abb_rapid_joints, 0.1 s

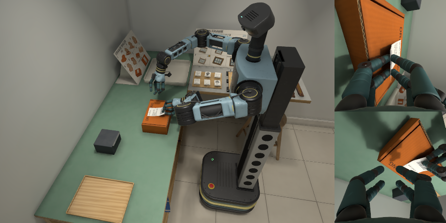R joints 88 35 -95 88 86 -64 -83, 573 -97 160, 24 25 -94, -72 70 0, 24, tips 19 -20 131, 19 20 131, -19 20 131, -19 -20 131. L joints 78 14 -117 108 13 -87 -64, 495 2 94, 84 1 -54, 54 1 84, 0, tips 19 7 130, 19 -5 130, -19 -4 131, -19 7 130. Torso joints 703. Base. Camera 271 984 1027, 15 -71 -68, -98 -18 -3
T_ROB_R: MoveAbsJ [88.2,35.4,-94.9,87.5,86.2,-64.0,-82.7], vmax, fine, tool0;
T_ROB_R: g_MoveTo 23.5;
T_ROB_R: Set_thumb [18.6,-20.1,131.1];
T_ROB_R: Set_index [18.6,19.7,131.3];
T_ROB_R: Set_middle [-18.6,20.2,131.0];
T_ROB_R: Set_ring [-18.6,-20.5,131.2];
T_ROB_L: MoveAbsJ [78.5,13.5,-116.5,107.7,13.2,-87.0,-64.1], vmax, fine, tool0;
T_ROB_L: g_MoveTo 0.0;
T_ROB_L: Set_thumb [18.6,6.6,130.2];
T_ROB_L: Set_index [18.6,-5.0,130.5];
T_ROB_L: Set_middle [-18.6,-4.3,130.6];
T_ROB_L: Set_ring [-18.6,7.2,130.2];
Set_torso [703.1];
Set_base [0.0,0.0,0.0];

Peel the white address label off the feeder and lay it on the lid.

T_ROB_R: MoveAbsJ [86.9,29.6,-95.1,82.9,85.1,-63.2,-81.3], vmax, fine, tool0;
T_ROB_R: g_MoveTo 24.2;
T_ROB_R: Set_thumb [18.6,-20.4,131.2];
T_ROB_R: Set_index [18.6,19.8,131.2];
T_ROB_R: Set_middle [-18.6,20.3,130.9];
T_ROB_R: Set_ring [-18.6,-20.6,131.2];
T_ROB_L: MoveAbsJ [78.7,14.0,-116.8,108.8,12.8,-86.9,-64.1], vmax, fine, tool0;
T_ROB_L: Set_thumb [18.5,-2.6,125.9];
T_ROB_L: Set_index [18.6,9.1,122.7];
T_ROB_L: Set_middle [-18.6,9.4,123.5];
T_ROB_L: Set_ring [-18.6,-7.4,122.6];
Set_base [0.1,0.1,0.0];
